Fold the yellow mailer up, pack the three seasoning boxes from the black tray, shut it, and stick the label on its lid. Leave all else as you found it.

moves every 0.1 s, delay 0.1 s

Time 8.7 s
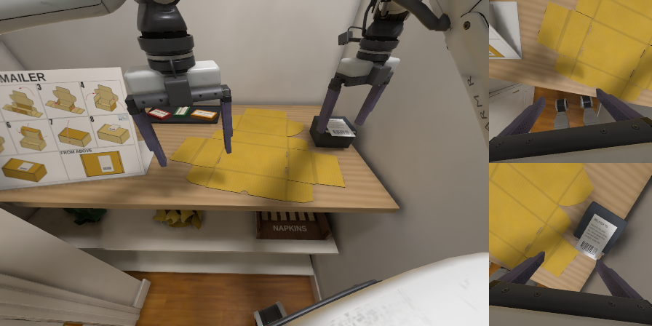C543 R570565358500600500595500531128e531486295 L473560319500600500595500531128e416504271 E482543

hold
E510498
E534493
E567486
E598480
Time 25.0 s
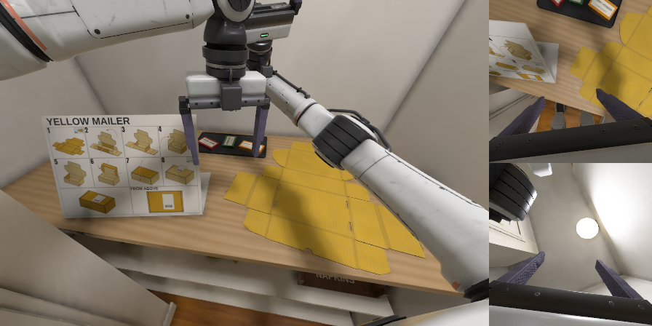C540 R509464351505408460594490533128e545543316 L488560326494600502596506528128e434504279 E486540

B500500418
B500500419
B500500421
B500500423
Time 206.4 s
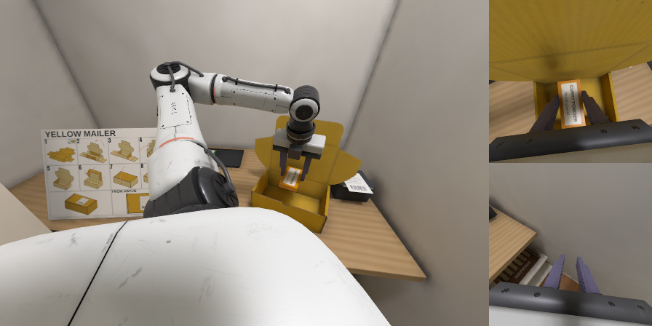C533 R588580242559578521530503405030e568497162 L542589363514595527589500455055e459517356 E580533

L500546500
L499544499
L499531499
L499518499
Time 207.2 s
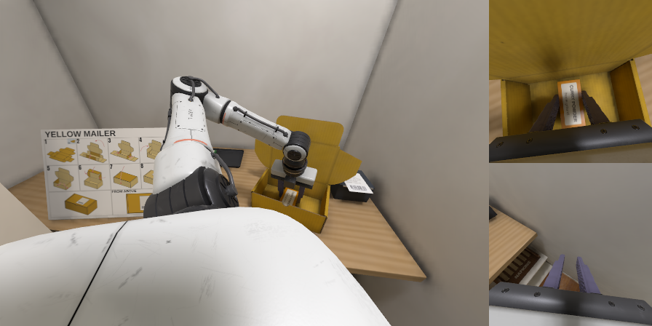C533 R588580242559578521530503405030e568497162 L542614363514595527589500454055e464522359 E580533

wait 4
L500500500
hold
hold
L500484500
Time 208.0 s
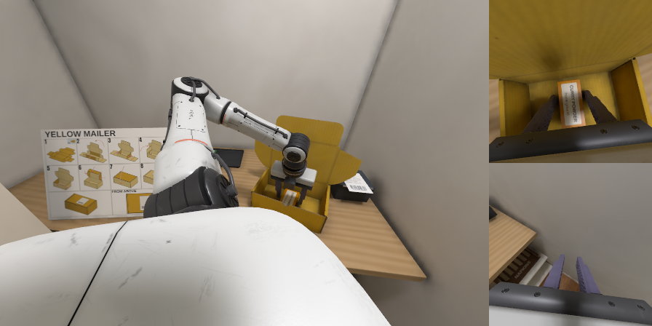C533 R588580242559578521530503405030e568497162 L542614363514595527589500454071e464522360 E580533

L500468500
L500461500
L500462500
L500463500
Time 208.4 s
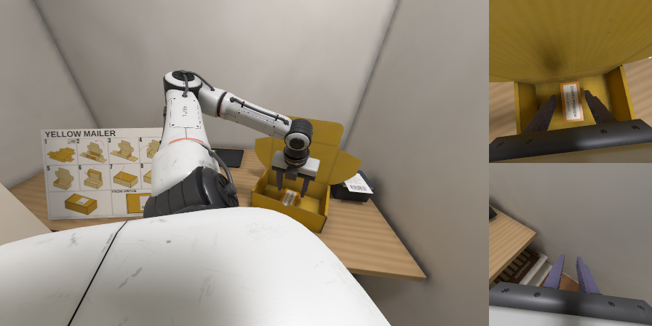C533 R588580242559578521530503405030e568497162 L542600363514595527589500454071e460517357 E580533

L497466501499499500500
L479483506495497499500
L460500512490495497500
L451507515488493495500
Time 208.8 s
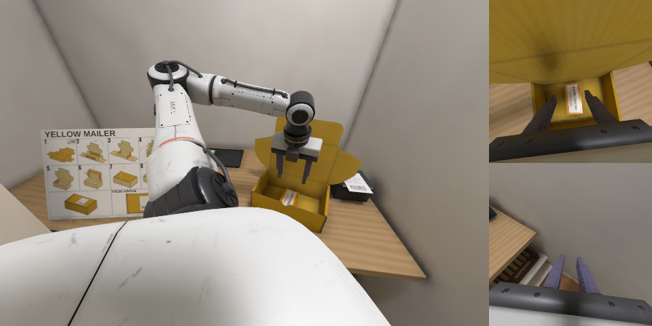C533 R588580242559578521530503405030e568497162 L535590365515596523590496457071e449510349 E580533

L451507517488492495511
L454507519488492496500
L455507521488492496500
L456506524489491495500
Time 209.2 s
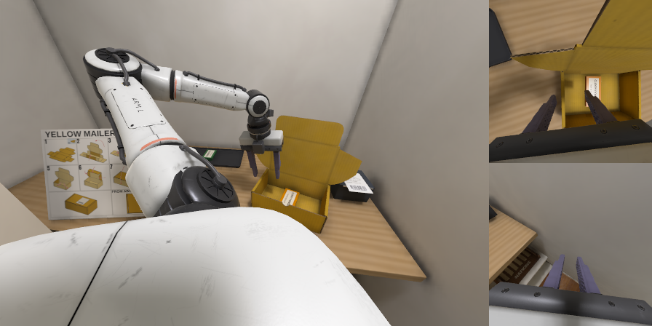C533 R588580242559578521530503405030e568497162 L515593373521598506594482470071e432511337 E580533

L457505527491489495500
L458504529493487497500
L461503531495485498500
L464502531498484501500
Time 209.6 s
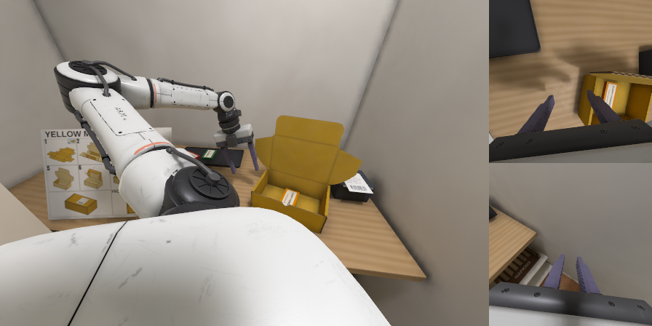C533 R588580242559578521530503405030e568497162 L496595385528596498595472491082e426515333 E580533

L467501531501483503500
L472501527503483505500
L476500523504483507500
L478499520505484509500
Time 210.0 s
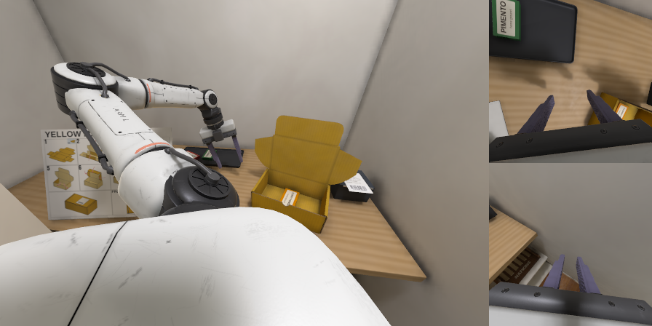C533 R588580242559578521530503405030e568497162 L482596398524597505596476515082e427512332 E580533

L480499517505485509500
L480499515505486510500
L480499514505486511500
L480499513505486511500
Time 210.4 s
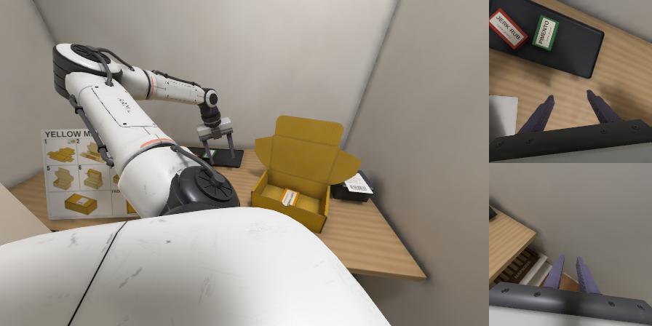C533 R588580242559578521530503405030e568497162 L472595405507598516593488536082e432505333 E580533

L480499513505487511500
L479498513505487510500
L478498513505487510500
L476498515505487511500
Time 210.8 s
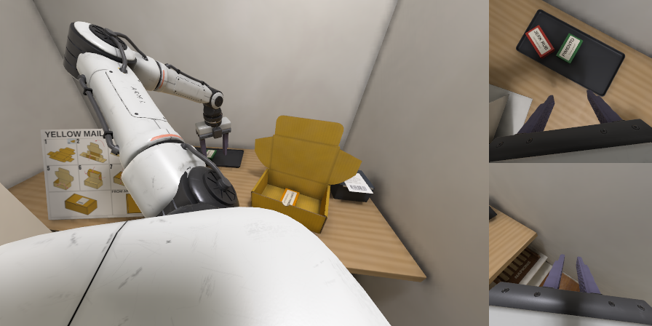C533 R588580242559578521530503405030e568497162 L463594411487597523584499554082e439500336 E580533

L473498517506487512500
L469499520506487511500
L465498524506487510500
L462498529507489508500
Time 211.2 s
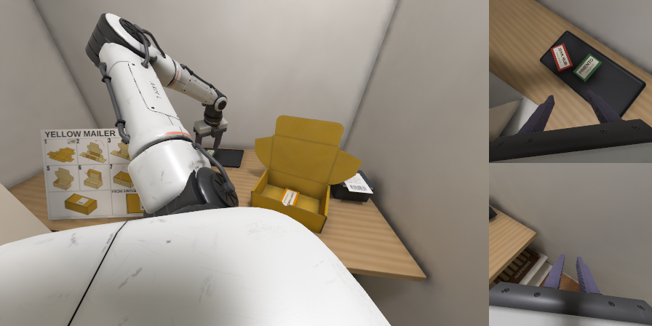C533 R588580242559578521530503405030e568497162 L450594419466591525571507570082e447500341 E580533

L462499533508492506500
L470500529507495503500
L479500524505498501500
L483499520504500500500
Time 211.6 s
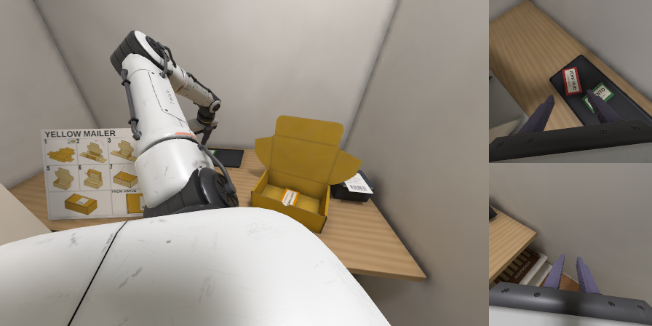C533 R588580242559578521530503405030e568497162 L436593432457585529562504579082e449505346 E580533

L485499517504500499500
L491500511
L496500505502500500500
L499500502
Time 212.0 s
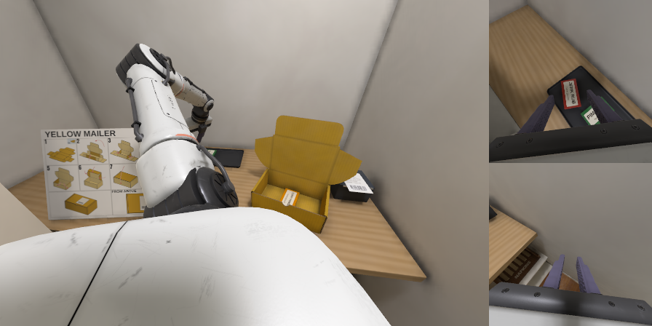C533 R588580242559578521530503405030e568497162 L431593438458584533562500579082e448508347 E580533

hold
hold
L494512504500499500500
L487524508500498500500
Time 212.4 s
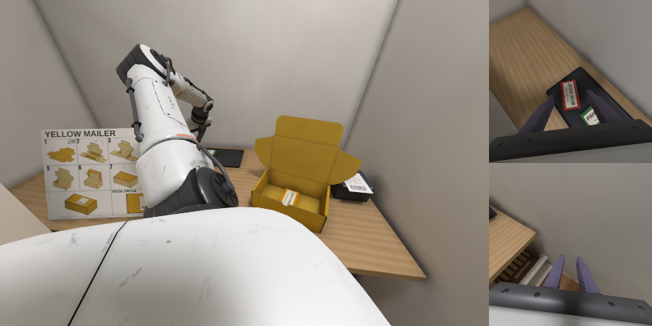C533 R588580242559578521530503405030e568497162 L429595440457584533561500579082e448510349 E580533

L485529510500498500500
L486527508500498500500
L492522504
L498518501
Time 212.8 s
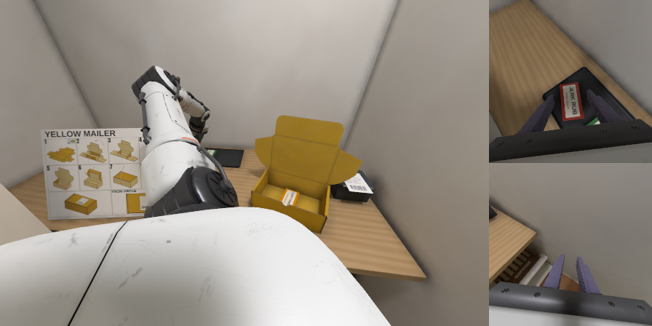C533 R588580242559578521530503405030e568497162 L424607443456584532559500581082e450519353 E580533

L500516500
L500514500
L500508500
hold
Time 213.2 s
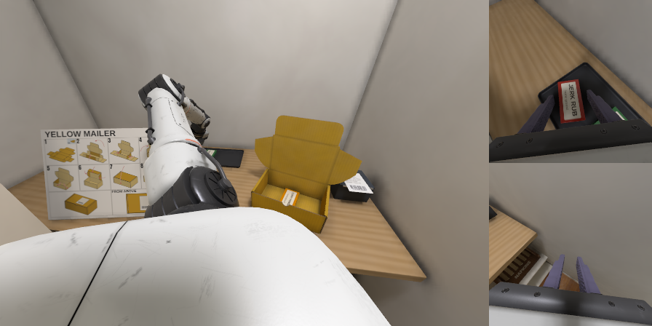C533 R588580242559578521530503405030e568497162 L424613443456584532559500581082e451521354 E580533

L500500500
L500500500500500500460
L500500500500500500460
L500500500500500500460
L500500500500500500460
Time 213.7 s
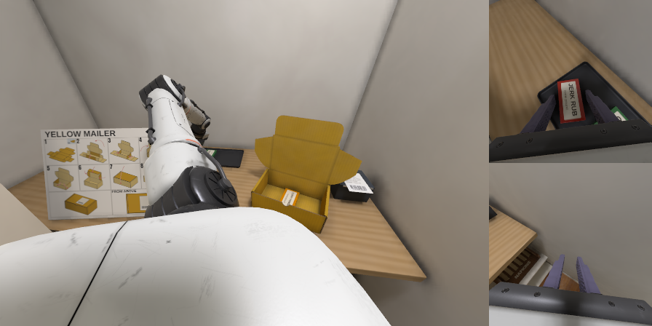C533 R588580242559578521530503405030e568497162 L424613443456584532559500581056e451521354 E580533

L500500500500500500460
L500500500500500500490
L500498500500500500490
L500488500500500500490
L500477500
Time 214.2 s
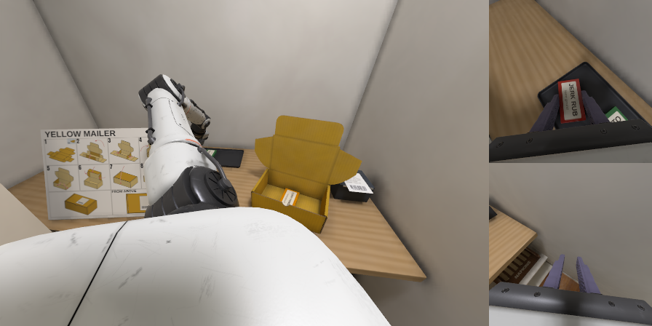C533 R588580242559578521530503405030e568497162 L424611443456584532559500581055e450520354 E580533

L500471500
L500473500
L499484500
hold
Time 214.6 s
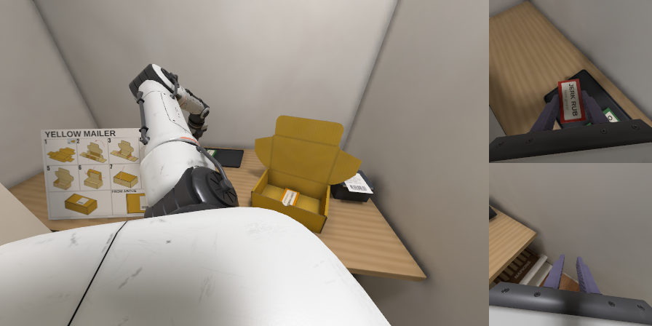C533 R588580242559578521530503405030e568497162 L424600443456584532559500581055e449516351 E580533

hold
L500500500
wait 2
L516492486499499499500
L532485471499498498500
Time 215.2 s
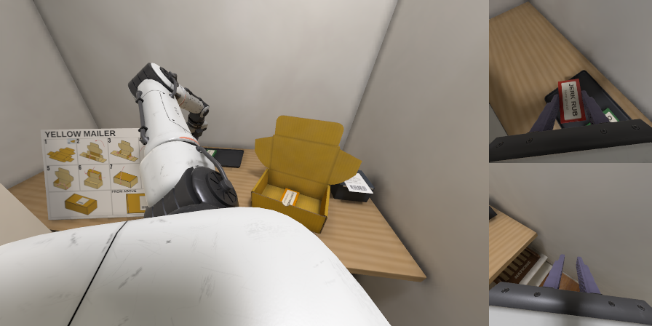C533 R588580242559578521530503405030e568497162 L427599440457585531558500581055e448513350 E580533

L538483466500499499500
L537486467501501500500
L536491468503502501500
L536493468504503503500
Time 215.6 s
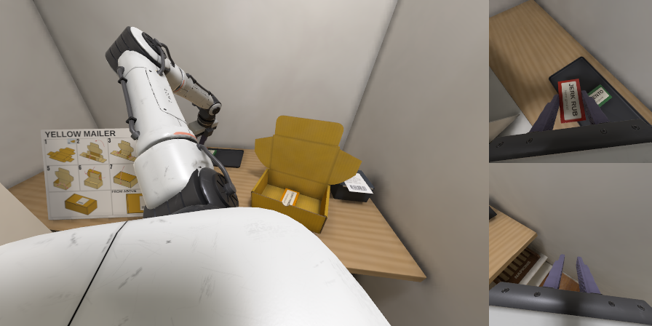C533 R588580242559578521530503405030e568497162 L443593426457583535559497580055e449499342 E580533

L536495467506504505500
L535497467507505506500
L536498466508506506500
L536498465508506506500
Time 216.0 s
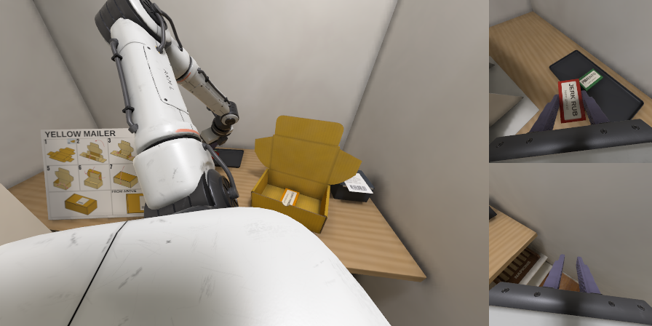C533 R588580242559578521530503405030e568497162 L459591411453574547566494575055e456489337 E580533

L535498465507506505500e501501501
L535496466505505503500e488513507
L535494467503504502500e487518511
L536493468501503501500e494518514
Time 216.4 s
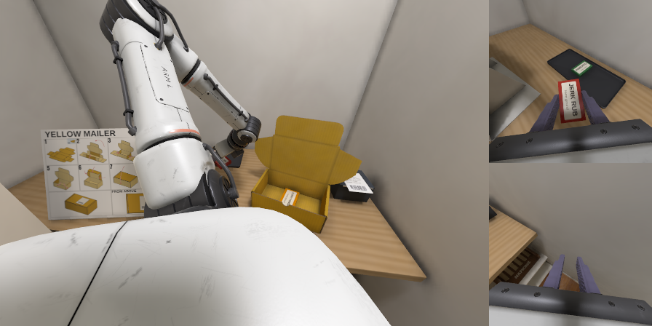C533 R588580242559578521530503405030e568497162 L474589396453567558572491569055e454492339 E580533

L538492468499503500500e503515514
L539492468498502499500
L539493468497502498500
L540493470495502497500e519507514
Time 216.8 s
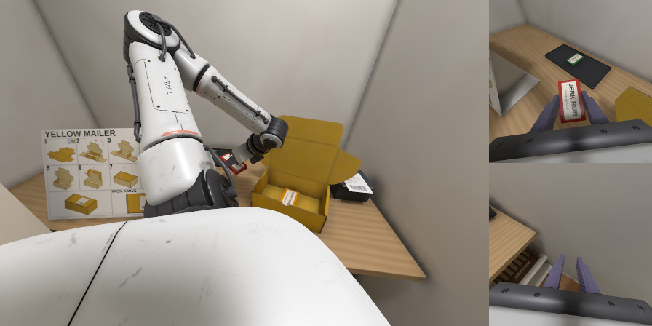C533 R588580242559578521530503405030e568497162 L492585382457569558575491566055e457498346 E580533

L542494471493502497500e523509515
L544495472493502497500e528508514
L546497475492502497500e533503510
L547500477492503497500e537495504
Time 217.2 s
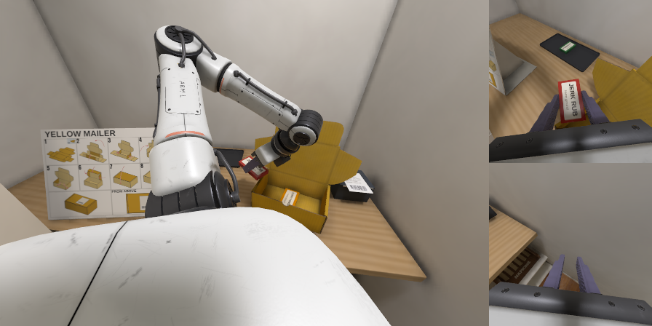C533 R588580242559578521530503405030e568497162 L511582370462576553577494564055e470500351 E580533

L549503480492504497500e540491499
L551505483492506497500e541494498
L551509487492507498500e541498498
L547515491493507499500
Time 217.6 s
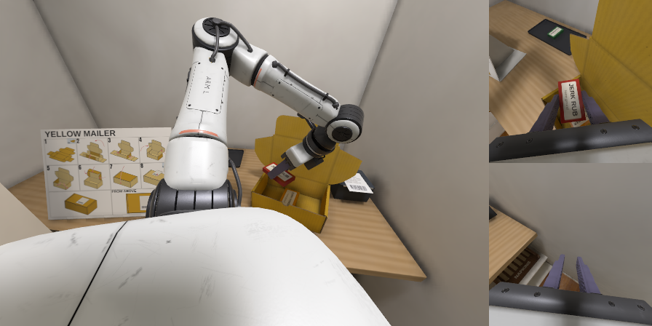C533 R588580242560578521530503405030e568497162 L532584362468582548582498558055e489497350 E580533

L529525495e528510503
L511534498498502499500e516517508
L502538500
L500536500
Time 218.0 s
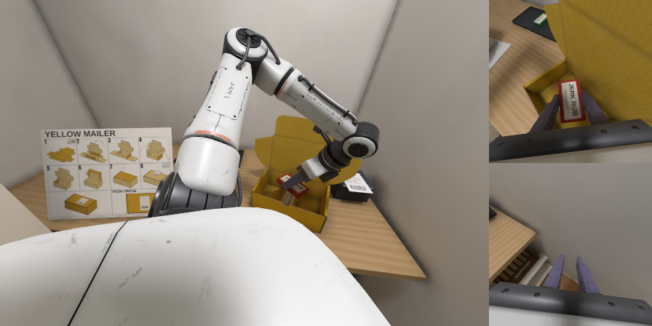C533 R588580242559578521530503405030e568497162 L540598361470583546584500554055e500503352 E580533

L500527500
L500517500
L500512500
L500511500499500499516
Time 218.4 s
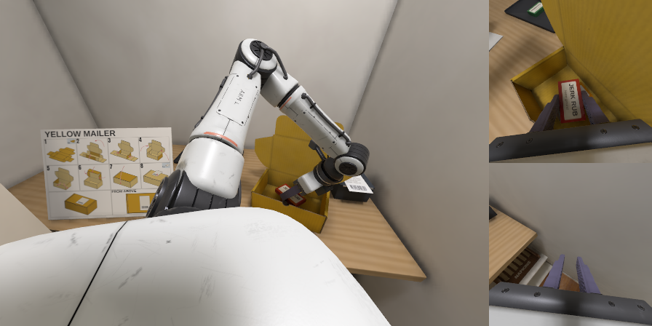C533 R588580242559578521530503405030e568497162 L540607361470584546584500554055e504506352 E580533

L500507500
L500503500500500500500
hold
hold
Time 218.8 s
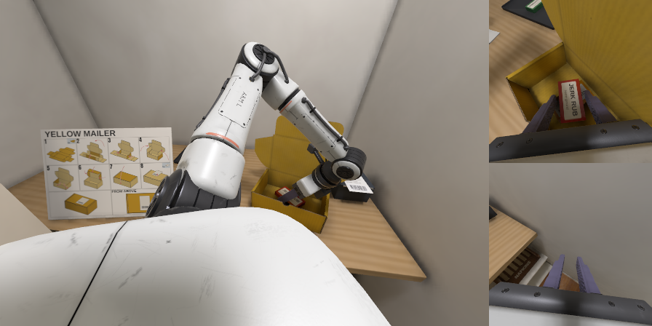C533 R588580242559578521530503405030e568497162 L540609361471584546584500554071e504507353 E580533

hold
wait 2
L500479500
L500458500
L500450500
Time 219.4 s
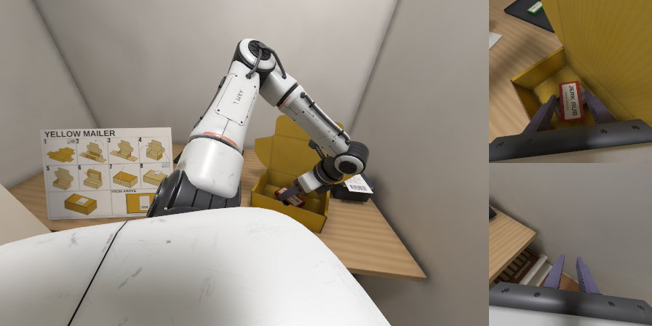C533 R588580242559578521530503405030e568497162 L540600361471584546584500554071e499503352 E580533

L496455502
L479476512502498501500
L460498522504496502500
L452507526505496504500
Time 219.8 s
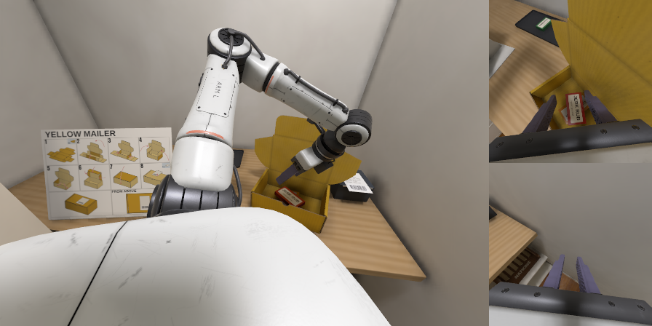C533 R588580242559578521530503405030e568497162 L531589366469583547582499557071e486503354 E580533

L451507525506498506511
L450506523507501509500e476496496
L449505523507503512500e484487491
L451504526506507514500e488483488
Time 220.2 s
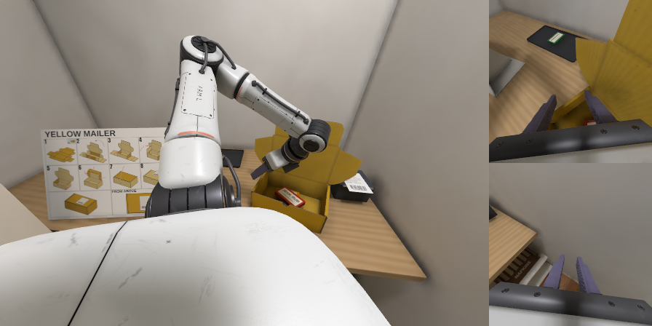C533 R588580242559578521530503405030e568497162 L509592377460574554583503556082e474502353 E580533

L454504528505511514500e490482487
L460504530503514511500e489481485
L466505531500515509500e487481483
L471507533497516506500e485482481
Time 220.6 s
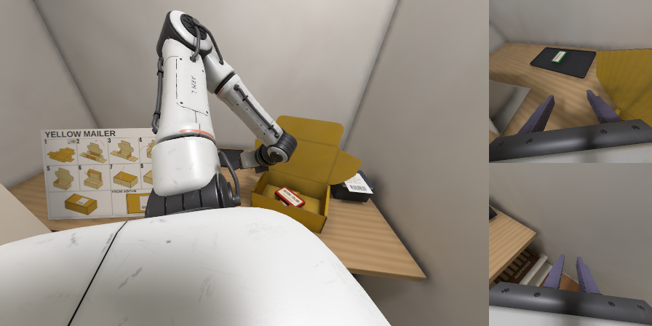C533 R588580242559578521530503405030e568497162 L492594390460565565591516539082e468494346 E580533

L475508536495517503500e482484481
L478508537493517500500e481486481
L481508537491516498500
L482507536489514497500
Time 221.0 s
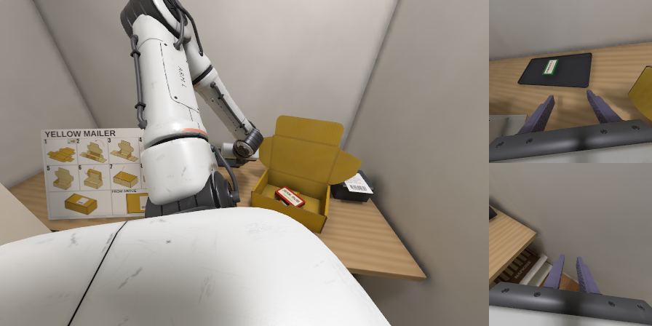C533 R588580242559578521530503405030e568497162 L482598406477572566597520513082e460488339 E580533

L482507535488513496500
L486504528491510496500
L490501521493506497500
L491501517494505497500e515498504
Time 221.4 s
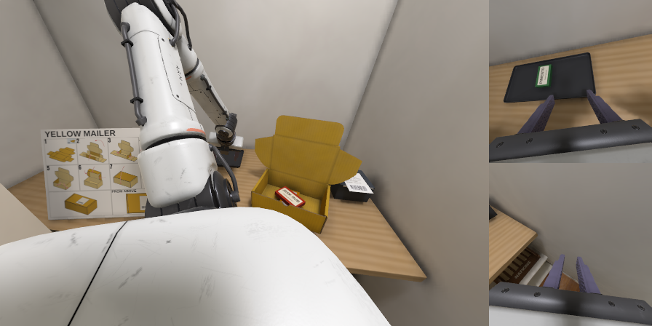C533 R588580242559578521530503405030e568497162 L475600418490582557599515496082e463486337 E580533

L492500518495505497500e495506505
L489500520494505498500
L486500521492505497500
L485501520491505496500
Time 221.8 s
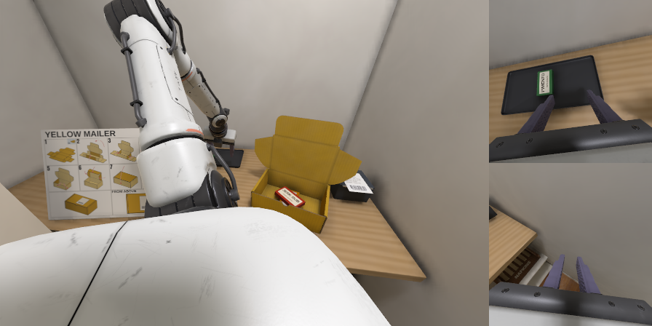C533 R588580242559578521530503405030e568497162 L470600427498587549599509488082e451494339 E580533

L483499521490504496500
L476495525489503497500
L469490526490502497500
L465484521493499498500
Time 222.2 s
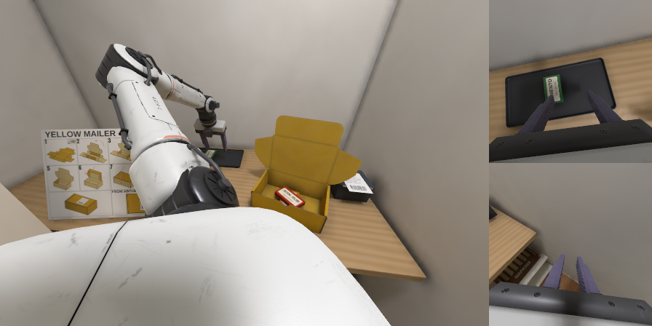C533 R588580242559578521530503405030e568497162 L460598438506594534598500482082e441512345 E580533

L466482514496497500500
L477487508499497501500
L489494504500498501500
L496498502
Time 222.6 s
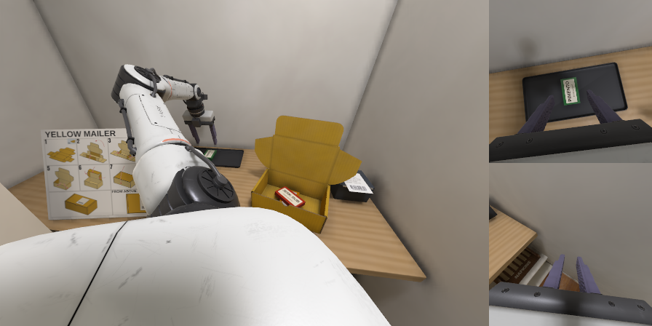C533 R588580242559578521530503405030e568497162 L450592442505595530599499486082e441516347 E580533

hold
hold
hold
Le504495500
Le508490501
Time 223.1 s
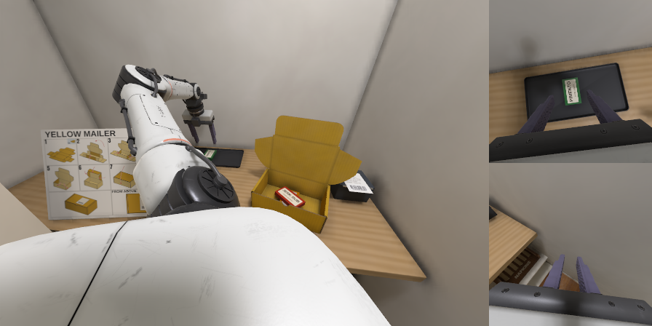C533 R588580242559578521530503405030e568497162 L450592442505595531599500486082e442515347 E580533

Le510489501
Le510490502
Le510491502
hold
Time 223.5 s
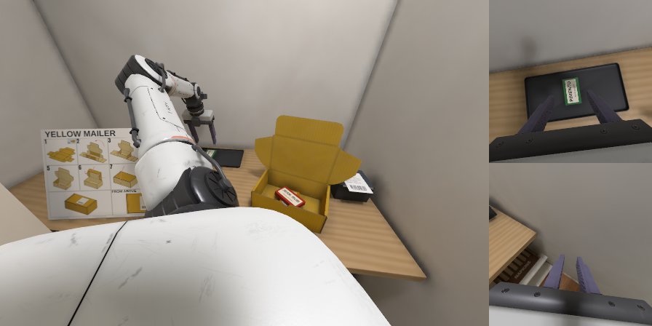C533 R588580242559578521530503405030e568497162 L450592442505595531599500486082e447511348 E580533

hold
hold
L501514504e498512504
L502527508e499522509
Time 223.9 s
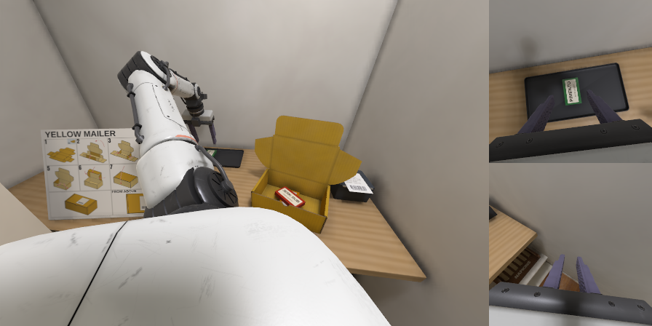C533 R588580242559578521530503405030e568497162 L449593442504595531599500486082e447513349 E580533

L503533511
L502531510
L501524505
L500518502
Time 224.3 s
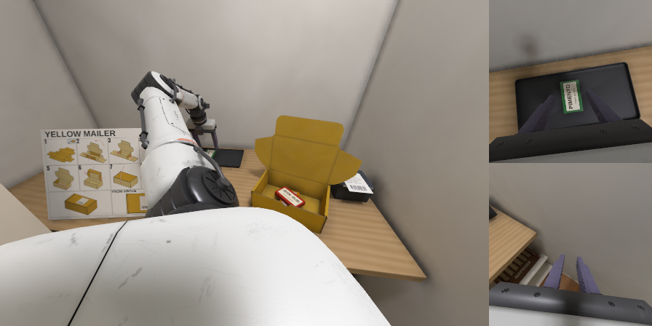C533 R588580242559578521530503405030e568497162 L451607446505595530599499486082e448522354 E580533

L499515500
L500515500
L500509500
hold
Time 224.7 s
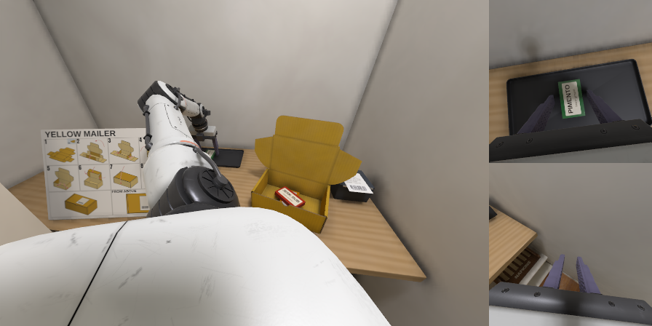C533 R588580242559578521530503405030e568497162 L451613446505595530599500486082e449525354 E580533

hold
L500500500500500500460
L500500500500500500460
L500500500500500500460
hold
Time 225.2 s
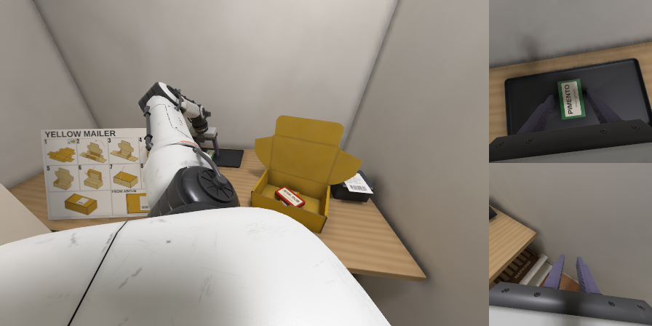C533 R588580242559578521530503405030e568497162 L451614446505595531599500486080e449525354 E580533

L500500500500500500460
L500500500500500500490
L500498500500500500490
L500488500500500500490
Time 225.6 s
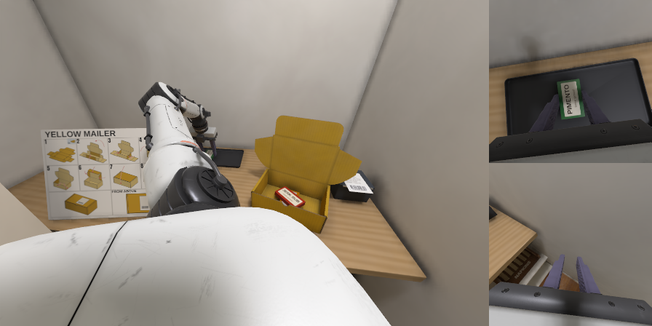C533 R588580242559578521530503405030e568497162 L451613446505595531599500486055e449525354 E580533

L500477500
L499472499
L500473500
L500484500
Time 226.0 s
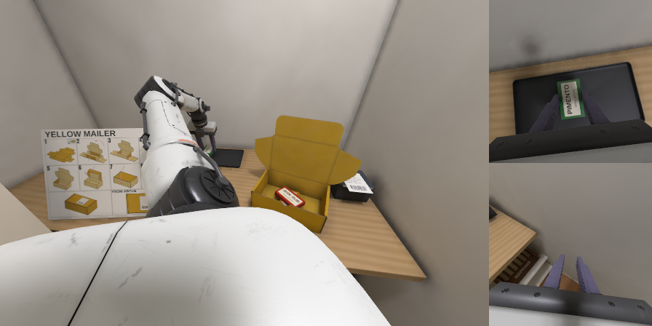C533 R588580242559578521530503405030e568497162 L451604446504595531599500486055e448520353 E580533

L500495500
hold
hold
L516497496501505494500
L532495491501510488500
